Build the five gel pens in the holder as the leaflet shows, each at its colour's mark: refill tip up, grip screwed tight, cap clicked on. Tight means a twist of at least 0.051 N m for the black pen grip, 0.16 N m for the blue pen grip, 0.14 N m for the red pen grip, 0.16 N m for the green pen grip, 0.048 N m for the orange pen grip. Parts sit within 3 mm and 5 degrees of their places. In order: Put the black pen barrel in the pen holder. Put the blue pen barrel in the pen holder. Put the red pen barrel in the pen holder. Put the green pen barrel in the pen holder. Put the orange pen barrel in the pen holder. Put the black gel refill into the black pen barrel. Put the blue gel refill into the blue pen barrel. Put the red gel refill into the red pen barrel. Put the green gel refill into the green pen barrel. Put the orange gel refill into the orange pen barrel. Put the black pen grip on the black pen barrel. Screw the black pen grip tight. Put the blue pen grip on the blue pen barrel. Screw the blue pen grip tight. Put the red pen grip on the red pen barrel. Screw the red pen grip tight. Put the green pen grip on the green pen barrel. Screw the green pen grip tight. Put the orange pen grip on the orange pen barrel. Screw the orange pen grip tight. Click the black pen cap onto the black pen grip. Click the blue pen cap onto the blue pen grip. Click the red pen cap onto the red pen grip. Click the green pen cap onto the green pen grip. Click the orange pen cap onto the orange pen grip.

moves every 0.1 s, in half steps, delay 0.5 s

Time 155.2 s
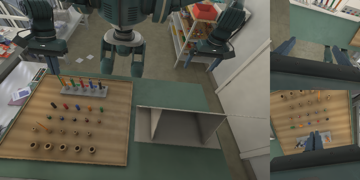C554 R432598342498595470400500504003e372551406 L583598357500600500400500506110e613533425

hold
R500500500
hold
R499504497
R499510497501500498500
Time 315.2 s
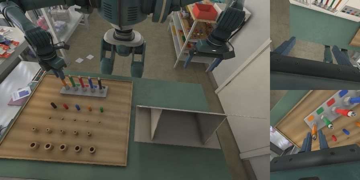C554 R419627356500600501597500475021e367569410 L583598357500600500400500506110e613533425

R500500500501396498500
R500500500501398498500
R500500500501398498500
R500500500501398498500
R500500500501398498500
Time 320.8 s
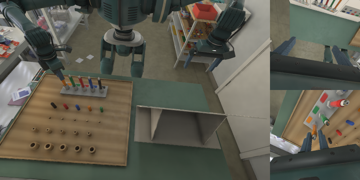C554 R419627356500600501574500432022e367570410 L583598357500600500400500506110e613532425

R501464498501398498511e498480499
R498456490501400498500
R495454481500400500500
R490470463500398500500
R485492445500398500500
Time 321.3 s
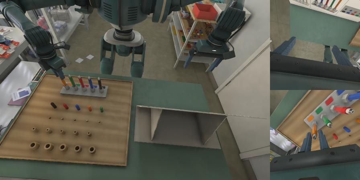C554 R419624356500600501597500476022e367569410 L583598357500600500400500506110e613532425

R483508438501400498500
R485516439501400498500
R485526443498398499500
R488536449498398499500e522508475
R489548460500400500500e520512478
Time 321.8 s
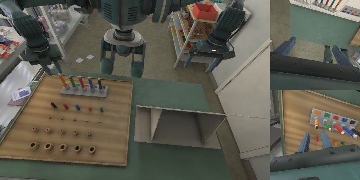C554 R417615348500600500575500566033e370566406 L583598357500600500400500506110e613533425

R490556467500398500500e515516485
R493560475498398499500
R495554481498400499500
R497546486500398500500
R496540489500400500500
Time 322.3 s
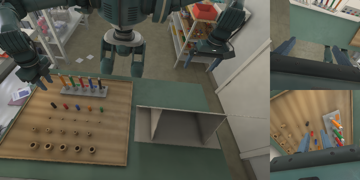C554 R414622334500600500499500600033e376568399 L583598357500600500400500506110e613532425

R497528492500398500500
R498518495500406500500
R499508497500442500500
R500504500500480500500
hold
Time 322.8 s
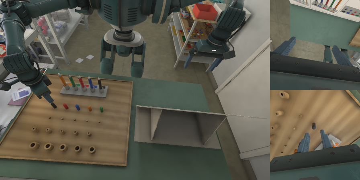C554 R412637328500600500417500556033e379574396 L583598357500600500400500506110e613533425

hold
R500508500
R500520500
R500530500
R500534500
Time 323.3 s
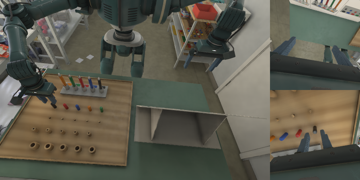C554 R412640327500600500400500504033e380575395 L583598357500600500400500506110e613533425

R500532500
R500524500
R500512500
hold
hold
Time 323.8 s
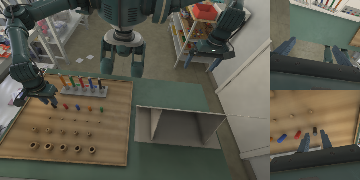C554 R412646327500600500400500504033e381578395 L583598357500600500400500506110e613533425

R500500500500500500468
hold
hold
hold
hold
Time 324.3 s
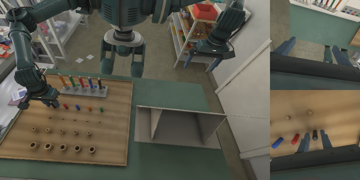C554 R412649328500600500400500504033e381579395 L583598357500600500400500506110e613533425

hold
R500498500
R500486500
R500468500
R500444500
